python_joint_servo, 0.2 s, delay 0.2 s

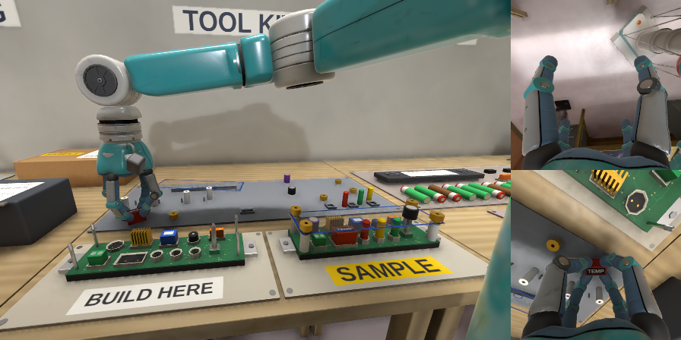R joints 81 39 -78 77 89 -81 15, 539 -164 876, 0 1 -100, 78 62 1, 19, tips 0 -16 121, 17 0 122, 0 17 122, -17 0 122. L joints 88 103 -53 119 -59 108 -46, 311 399 1148, 0 0 -100, 0 -100 0, 126, tips 0 73 123, 73 0 123, 0 -73 123, -73 0 123. Torso joints 421. Base. Head -46 17. Camera 142 -67 1059, 67 -69 -29, -72 -70 0
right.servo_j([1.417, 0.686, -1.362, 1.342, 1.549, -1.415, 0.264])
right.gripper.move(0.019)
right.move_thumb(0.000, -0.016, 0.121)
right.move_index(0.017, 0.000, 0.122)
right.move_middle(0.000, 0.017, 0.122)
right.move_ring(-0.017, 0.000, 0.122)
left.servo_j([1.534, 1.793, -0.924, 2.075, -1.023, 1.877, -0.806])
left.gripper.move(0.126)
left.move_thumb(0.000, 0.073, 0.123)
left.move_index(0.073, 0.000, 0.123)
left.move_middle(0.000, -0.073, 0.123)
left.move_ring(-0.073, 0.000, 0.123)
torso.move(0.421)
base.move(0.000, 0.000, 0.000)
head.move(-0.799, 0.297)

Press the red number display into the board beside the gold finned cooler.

right.servo_j([1.458, 0.704, -1.377, 1.360, 1.579, -1.426, 0.247])
right.gripper.move(0.004)
right.move_thumb(0.000, 0.001, 0.111)
right.move_index(-0.011, 0.000, 0.103)
right.move_middle(0.000, -0.011, 0.103)
right.move_ring(0.011, 0.000, 0.103)
left.servo_j([1.535, 1.793, -0.923, 2.074, -1.022, 1.879, -0.807])
